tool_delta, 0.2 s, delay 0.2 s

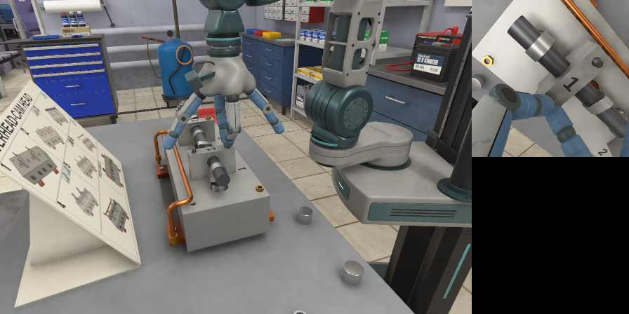R -24 238 530, -1 100 -1, -30 0 95, 0, tips 0 -8 154, 113 0 147, 0 6 154, -112 0 147. Base. Camera 413, -1 47 88, 100 3 0

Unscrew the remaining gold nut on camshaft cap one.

R499499502500499463500t500525481i489500507m500463465r511500507 B500500500
